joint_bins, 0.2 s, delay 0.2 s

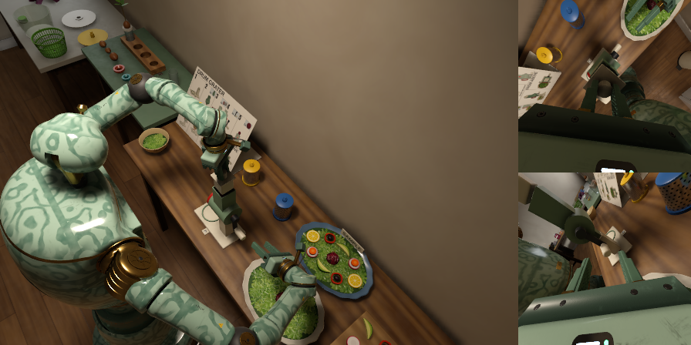R joints 59 67 -75 82 -48 82 88, 445 -282 158, 0 94 -33, 78 -21 -59, 50. L joints 118 -1 -85 80 144 -112 57, 425 -95 384, 7 -10 -99, -89 -46 -1, 24. Torso joints 345. Base. Camera 72 -656 1275, 40 45 -80, 79 -61 5

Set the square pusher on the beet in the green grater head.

128 128 128 128 128 128 128 115 127 128 128 129 126 129 128 28 128 128 128 128
